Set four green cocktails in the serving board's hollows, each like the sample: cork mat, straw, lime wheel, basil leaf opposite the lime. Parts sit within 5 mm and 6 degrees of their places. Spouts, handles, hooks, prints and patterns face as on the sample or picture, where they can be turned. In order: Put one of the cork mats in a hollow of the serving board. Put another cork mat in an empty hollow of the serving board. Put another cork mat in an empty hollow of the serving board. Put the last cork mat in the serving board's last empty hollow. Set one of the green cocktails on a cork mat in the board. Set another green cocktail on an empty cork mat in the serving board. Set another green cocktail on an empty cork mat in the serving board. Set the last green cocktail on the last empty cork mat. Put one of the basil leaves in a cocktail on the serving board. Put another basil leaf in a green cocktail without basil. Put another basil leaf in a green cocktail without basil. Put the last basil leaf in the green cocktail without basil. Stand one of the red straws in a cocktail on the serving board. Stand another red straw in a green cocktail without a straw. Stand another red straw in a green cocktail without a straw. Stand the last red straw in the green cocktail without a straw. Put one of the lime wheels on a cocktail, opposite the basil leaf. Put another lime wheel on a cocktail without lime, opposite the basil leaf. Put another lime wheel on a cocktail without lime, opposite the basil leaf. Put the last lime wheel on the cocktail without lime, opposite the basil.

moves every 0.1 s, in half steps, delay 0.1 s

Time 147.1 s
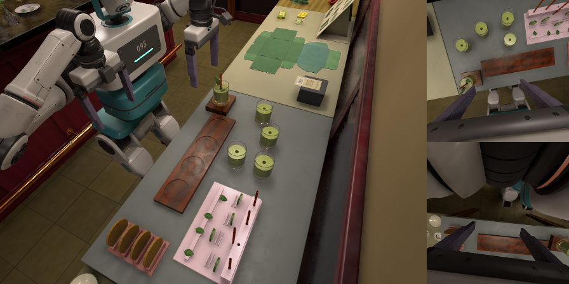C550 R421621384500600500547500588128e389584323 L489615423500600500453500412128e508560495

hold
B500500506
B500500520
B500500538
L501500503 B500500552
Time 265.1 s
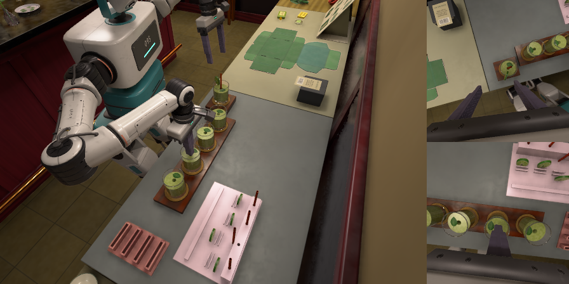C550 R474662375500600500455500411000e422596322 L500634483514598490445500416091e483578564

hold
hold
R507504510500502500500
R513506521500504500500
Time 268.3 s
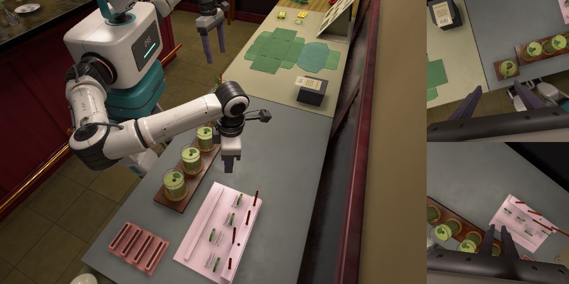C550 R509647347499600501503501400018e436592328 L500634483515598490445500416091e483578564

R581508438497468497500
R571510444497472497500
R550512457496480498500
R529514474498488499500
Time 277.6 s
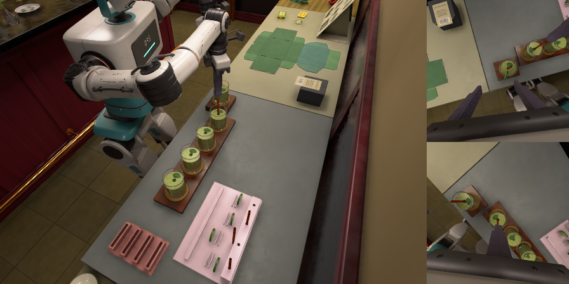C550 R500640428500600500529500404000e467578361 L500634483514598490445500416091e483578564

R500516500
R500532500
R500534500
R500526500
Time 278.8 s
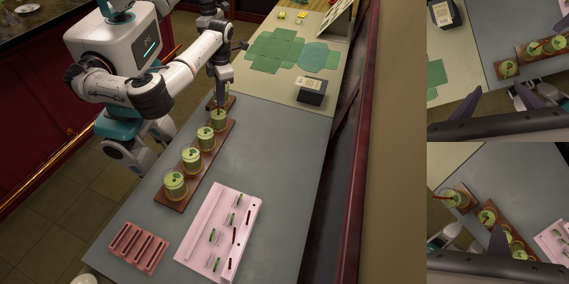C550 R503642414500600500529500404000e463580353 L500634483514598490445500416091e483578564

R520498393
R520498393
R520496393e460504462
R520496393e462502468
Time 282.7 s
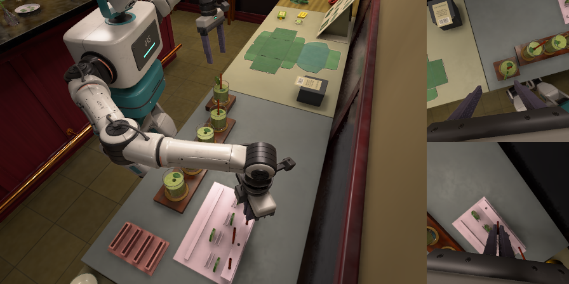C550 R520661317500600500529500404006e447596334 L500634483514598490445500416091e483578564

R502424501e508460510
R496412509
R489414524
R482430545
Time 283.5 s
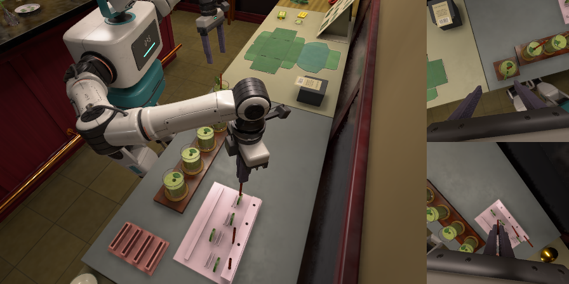C550 R514633334501600499529499404006e441584332 L500634483514598490445500416091e484578564

R463476602
R461478601
R461482601e498484504
R463488602e505480509
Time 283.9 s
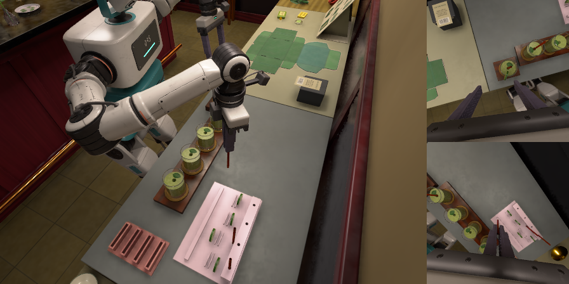C550 R506628356501600499529499404006e438582331 L500634483514598490445500416091e484578564

R464494604
R462498604
R462498604
R462498604
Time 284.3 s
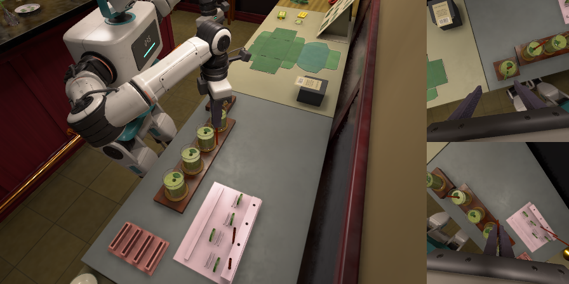C550 R498627376501600499529499404006e440579333 L500634483514598490445500416091e484578564

R463500602
R468502586
R473506565
R482512540
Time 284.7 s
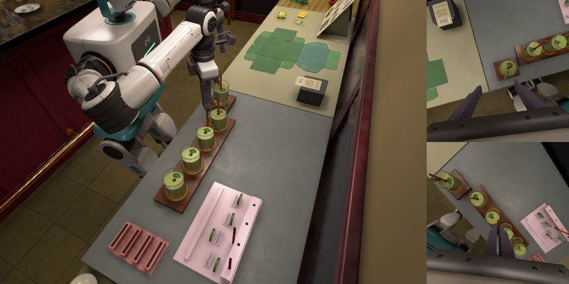C550 R490627398500600499529499404006e446575338 L500634484514598490445500416091e484578564

R489516519
R493514506
R496510498
R499506497
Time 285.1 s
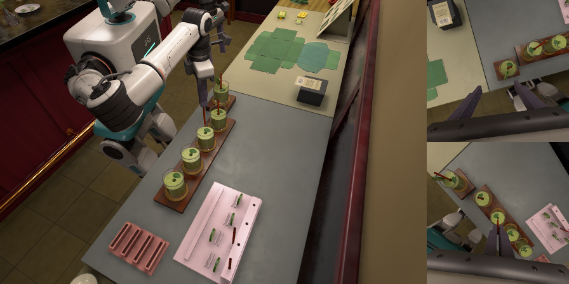C550 R488630402500600500529500404006e448575340 L500634483514598490445500416091e483578564

R500504500
hold
R500500500
hold
R500506500
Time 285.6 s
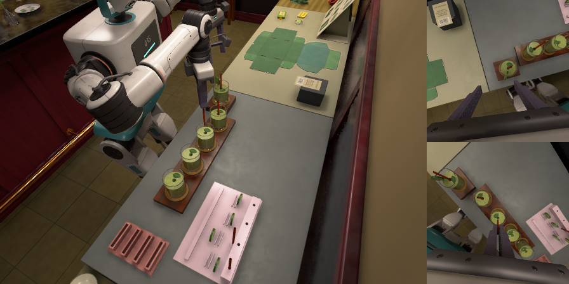C550 R487631402500600500529500404006e448576339 L500634483514598490445500416091e483578564

R500520500
R500532500
R500542500e501508498
R500540500e501508498
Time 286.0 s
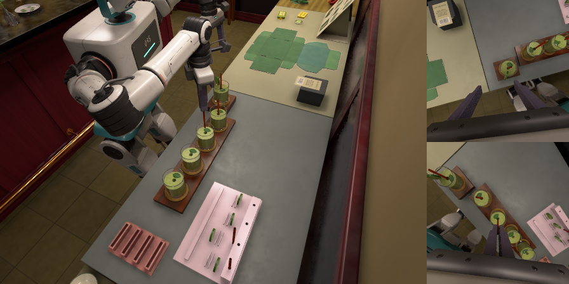C550 R487636402500600500529500404006e448578339 L500634483514598490445500416091e483578564

R500528500e502512496
R500520500
R500520500
R500522500
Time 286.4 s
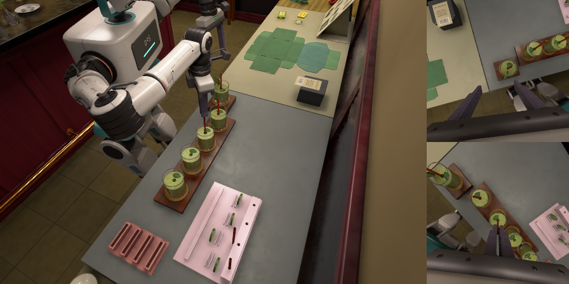C550 R487642402500600500529500404006e448580338 L500634483514598490445500416091e484577564

R500526500
R500524500
R500516500
hold
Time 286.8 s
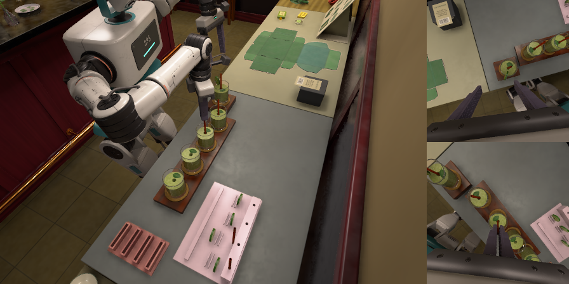C550 R487646402500600500529500404006e449582338 L500634483514598490445500416091e483578564

hold
hold
R500520500
R500534500
R500536500
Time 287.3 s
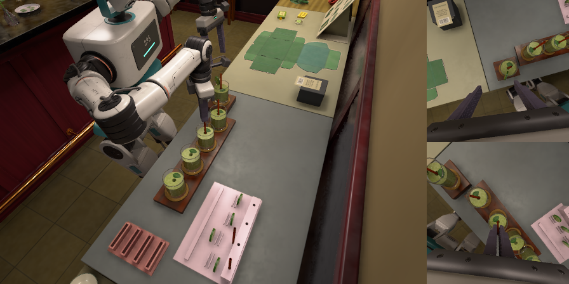C550 R487648402500600500529500404006e449583338 L500634484514598490445500416091e484578564

R500532500500500500512
R500520500
R500510500
hold
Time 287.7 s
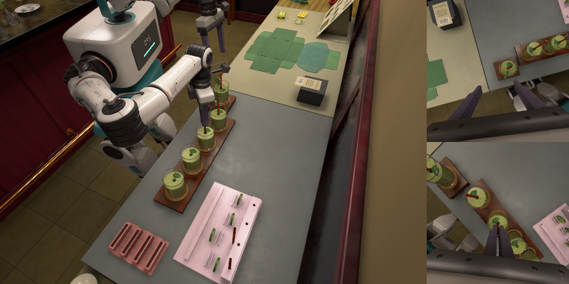C550 R487653402500600500529500404016e449585337 L500634484514598490445500416091e484578564

R500496500
R500474500
R502452501
R500444500
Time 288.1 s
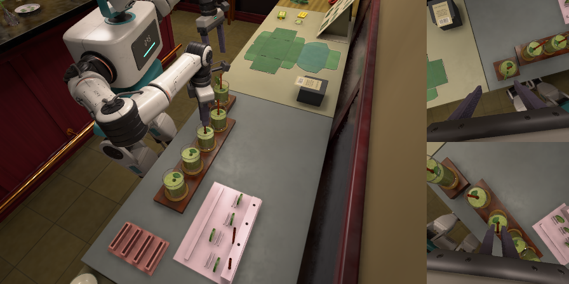C550 R487650402500600500529500404018e449584337 L500634483514598490445500416091e483578564

R500446500
R500466500
hold
hold
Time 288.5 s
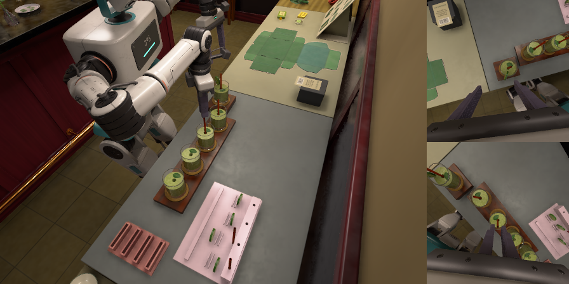C550 R487640402500600500529500404018e449580338 L500634483514598490445500416091e484577564

R500502500500500500482
hold
R500500500
hold
R500502500
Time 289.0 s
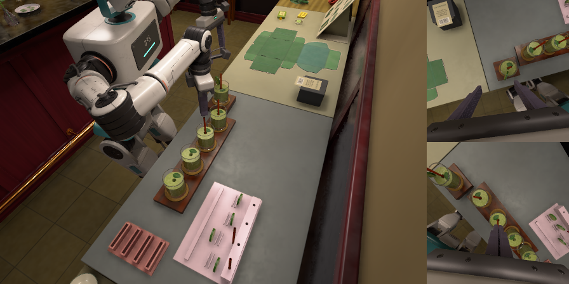C550 R487641402500600500529500404000e449580338 L500634483514598490445500416091e484578564

R500516500
R500530500e499506497
R500530500
R500522500
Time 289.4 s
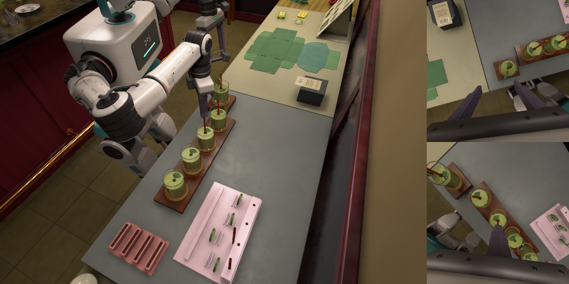C550 R487644402500600500529500404000e449581338 L500634483514598490445500416091e483578564

R498516499
R499510497
R502494490
R505480478499498502500
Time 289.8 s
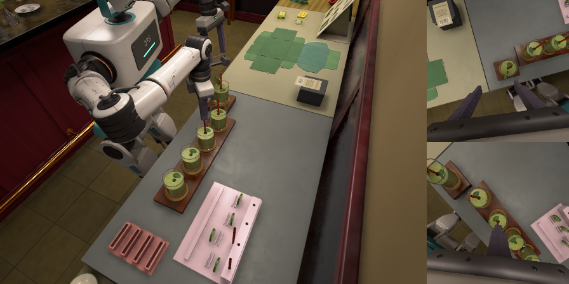C550 R487646402501600500529500404000e449582338 L500634483514598490445500416091e483578564

R511474450500496500500
R517480422500496500518
R522488402500496500500
R524494397500494500500
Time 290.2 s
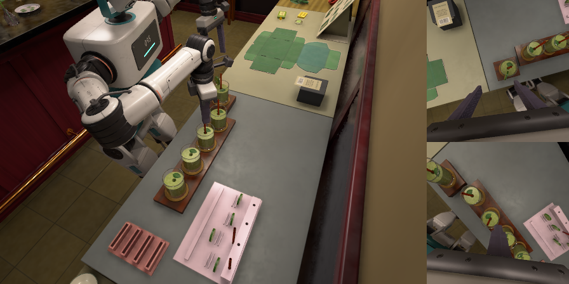C550 R489643394500600500531500405000e443582333 L500634484514598490445500416091e483578564

R525496395500494500500
R524496392498494499500
R524496392498494499500e469502486
R526498393
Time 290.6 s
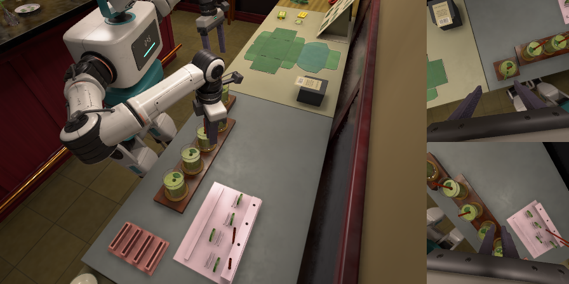C550 R495641369500600501535500406018e433586327 L500634483514598490445500416091e483578564

R525504395498496499500
R525510395498494499500
R525514395498494499500
R525516395498494499500
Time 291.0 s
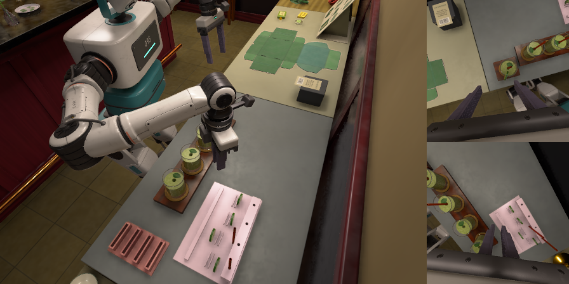C550 R500642345500600501539501408018e429588325 L500634483514598490445500416091e483578564

R525518395498494499500
R525518395498494499500
R526518398498494499500
R525518406498494499500
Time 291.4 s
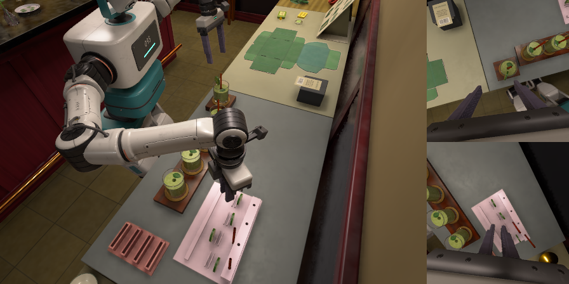C550 R505645322500600501543501410018e432590326 L500634483514598490445500416091e483578564

R518518427
R511520452
R505516478
R502510495498498499500
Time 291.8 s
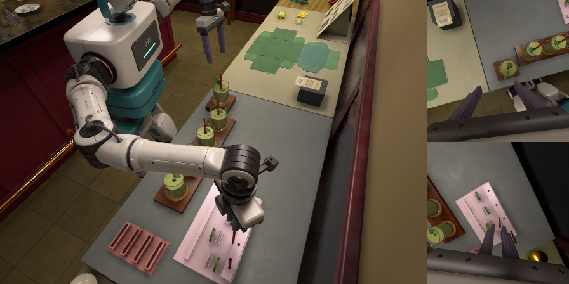C550 R509650306500600501545501411018e438591329 L500634483514598490445500416091e483578564

hold
R500502500
hold
hold
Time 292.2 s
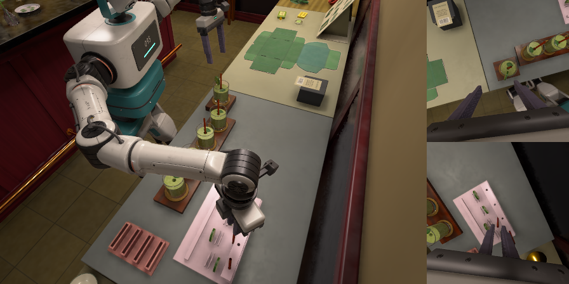C550 R509651305500600500546500411018e438592329 L500634483514598490445500416091e483578564

R502510501
R504522502
R502536501
R501544503
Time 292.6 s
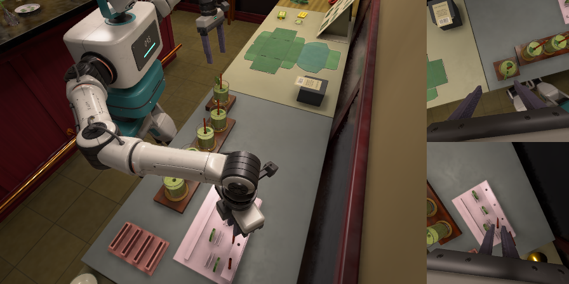C550 R509653305500600500546500411018e438593329 L500634483514598490445500416091e483578564

R500538500
R500526500
R500512500
hold
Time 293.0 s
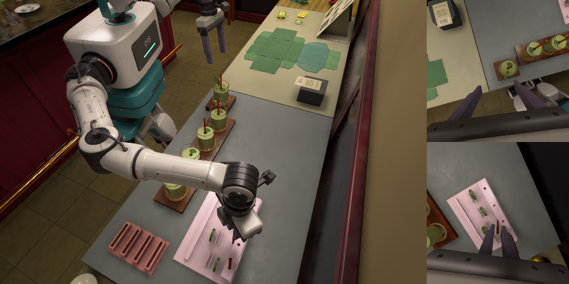C550 R509661305500600500546500411018e438596328 L500634483514598490445500416091e483578564

hold
R500500500500500500489
hold
hold
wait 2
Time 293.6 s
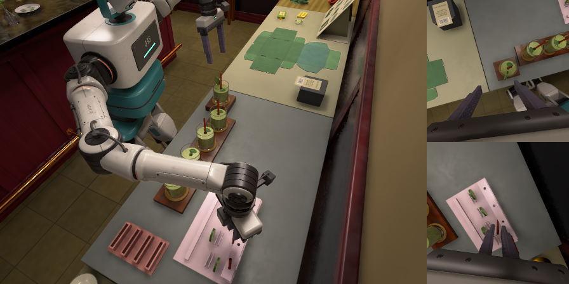C550 R509662305500600500546500411010e438596328 L500634483514598490445500416091e483578564

hold
R500496500
R500484500e502488501
R500464500e501476503
R500436500e502470505
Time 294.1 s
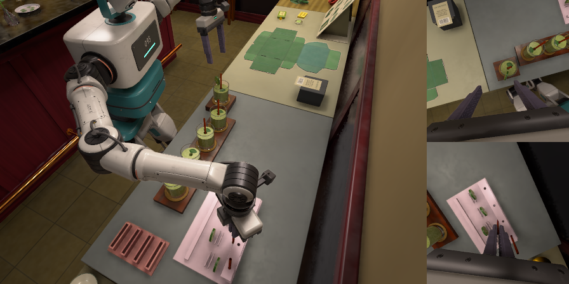C550 R509660305500600500546500411006e438595328 L500634483514598490445500416091e483578564

R499416502
R493410515
R485420533
R473438556
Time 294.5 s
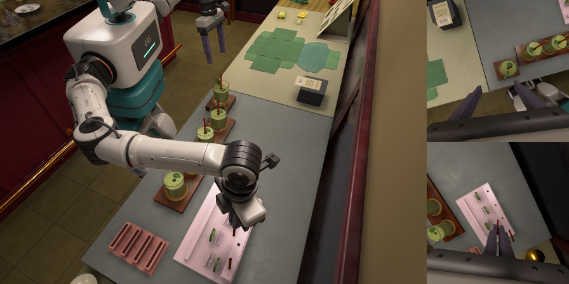C550 R509644307500600500546500411006e438588329 L500634483514598490445500416091e483578564

R464456576
R457466586
R456472594
R454474598
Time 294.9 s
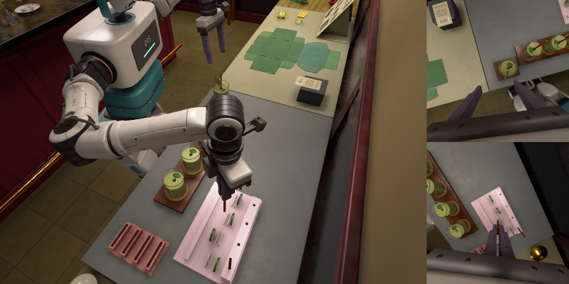C550 R502633322501600499546499411006e429585326 L500634483514598490445500416091e483578564

R454476598
R454484598
R453490600
R453494600e491488500
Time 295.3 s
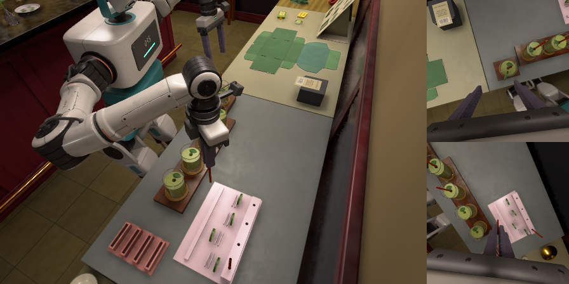C550 R493628340501600499546499411006e423585324 L500634483514598490445500416091e483578564

R453498600
R456500599
R457500595
R464504576
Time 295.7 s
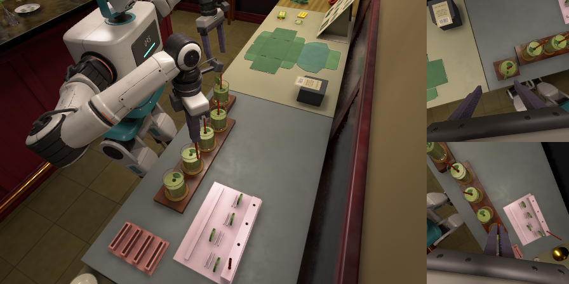C550 R482627364501600499546499411006e422583324 L500634483514598490445500416091e483578564

R472510553
R482514529
R491516511
R497514503
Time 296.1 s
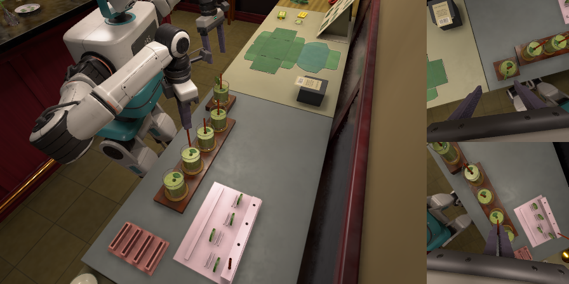C550 R475628376501600499546499411006e424581325 L500634483514598490445500416091e483578564

R498510499
hold
R500502500
hold
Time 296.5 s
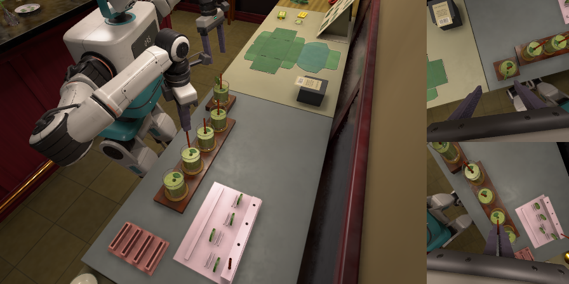C550 R475630376500600500546500411006e423583324 L500634483514598490445500416091e483578564

hold
R500514500
R499528502
R499538502
R500540500
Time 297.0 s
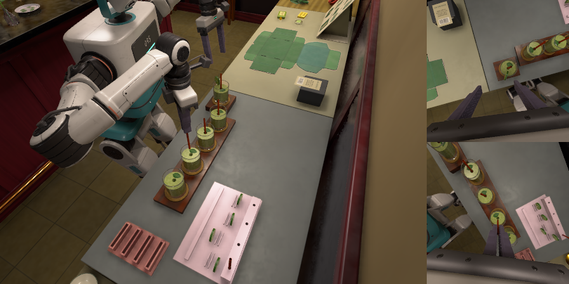C550 R475634376500600500546500411006e423584324 L500634483514598490445500416091e483578564

R500534500
R500524500
R500520500
R500522500e496502498
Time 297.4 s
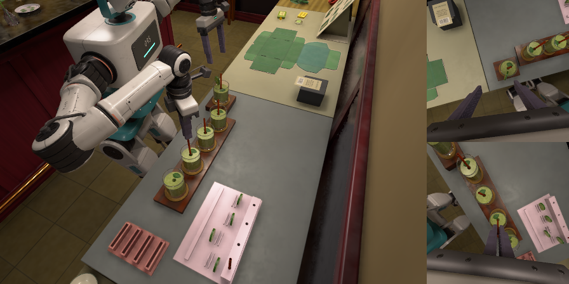C550 R475641376500600500546500411006e423587323 L500634483514598490445500416091e483578564

R500524500e496500498
R500526500
hold
R500510500
